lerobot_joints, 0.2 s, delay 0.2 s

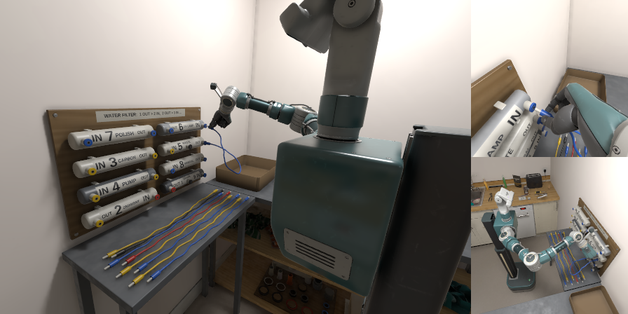R joints 107 54 -92 79 56 -76 116, 716 -370 361, 60 23 -76, 26 -96 -8, 1, tips 16 36 124, 16 58 125, 6 45 62, -10 43 56, -22 42 50. Torso joints 693. Base. Camera -34 412 505, 58 -77 -27, -79 -61 5
{"j1.pos": 106.6, "j2.pos": 54.0, "j3.pos": -91.5, "j4.pos": 78.8, "j5.pos": 56.2, "j6.pos": -75.9, "j7.pos": 115.7, "grip.pos": 1, "thumb_x.pos": 16.4, "thumb_y.pos": 35.8, "thumb_z.pos": 124.3, "index_x.pos": 15.7, "index_y.pos": 58.4, "index_z.pos": 125.4, "middle_x.pos": 6.4, "middle_y.pos": 45.2, "middle_z.pos": 62.5, "ring_x.pos": -9.8, "ring_y.pos": 42.9, "ring_z.pos": 55.8, "little_x.pos": -22.1, "little_y.pos": 41.5, "little_z.pos": 50.4, "t1.pos": 692.6, "forward.pos": 0.0, "left.pos": 0.0, "turn_left.pos": 0.0}

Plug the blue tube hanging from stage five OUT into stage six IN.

{"j1.pos": 106.3, "j2.pos": 53.4, "j3.pos": -91.4, "j4.pos": 78.1, "j5.pos": 55.8, "j6.pos": -75.3, "j7.pos": 115.9, "grip.pos": 0, "thumb_x.pos": 16.5, "thumb_y.pos": 48.1, "thumb_z.pos": 120.3, "index_x.pos": 17.9, "index_y.pos": 45.7, "index_z.pos": 121.0, "middle_x.pos": 6.3, "middle_y.pos": 45.2, "middle_z.pos": 62.5, "ring_x.pos": -9.9, "ring_y.pos": 43.1, "ring_z.pos": 55.7, "little_x.pos": -21.8, "little_y.pos": 41.5, "little_z.pos": 50.3, "t1.pos": 692.7, "forward.pos": 0.0, "left.pos": 0.0, "turn_left.pos": 0.0}
